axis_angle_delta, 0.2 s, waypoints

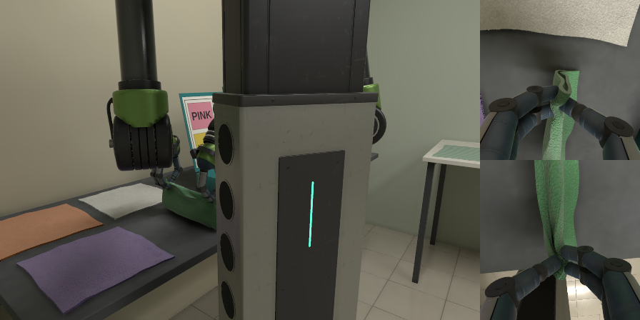R 214 35 93, 1 -2 -100, 46 -89 2, 0, tips 0 -8 141, 12 9 144, -12 11 145. L 389 124 92, -1 2 -100, 46 -89 -2, 0, tips 0 6 141, 12 -8 144, -12 -9 144. Base. Camera -583 299 399, 89 -38 -23, -40 -92 0

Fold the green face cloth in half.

right position: -0.8 1.7 -1.5; rotation: 0.98 0.05 0.19 0.2; gripper: 0.0; thumb: 0.0 2.0 -1.1; index: 0.0 -1.7 -0.8; middle: 0.0 -2.1 -0.9
left position: -0.8 1.7 -1.4; rotation: 0.69 -0.72 -0.03 0.1; thumb: 0.0 -1.9 -1.1; index: 0.0 1.7 -0.8; middle: 0.0 1.9 -0.9
base: 0.0 0.0 0.0
